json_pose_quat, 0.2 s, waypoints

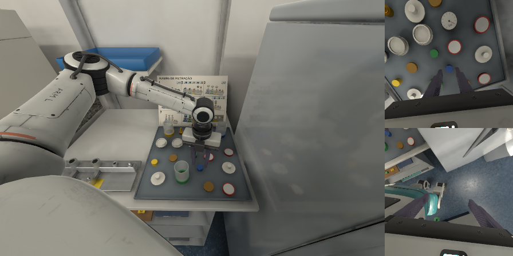R 161 -243 1179, 0 0 -100, 0 -100 0, 128. L 432 184 916, 0 0 -100, 29 -96 0, 40. Base. Head 31 40. Camera 143 44 1377, 65 40 -64, 52 -85 0
{"right": {"position": [0.161, -0.243, 1.179], "rotation": [0.000, -1.000, 0.001, -0.001], "gripper": 0.128}, "left": {"position": [0.432, 0.184, 0.916], "rotation": [0.001, -0.989, -0.147, 0.002], "gripper": 0.040}, "base": [0.000, 0.000, 0.000], "head": [0.549, 0.699]}

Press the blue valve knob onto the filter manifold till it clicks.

{"left": {"position": [0.432, 0.185, 0.916], "rotation": [0.000, -0.989, -0.147, 0.001]}}
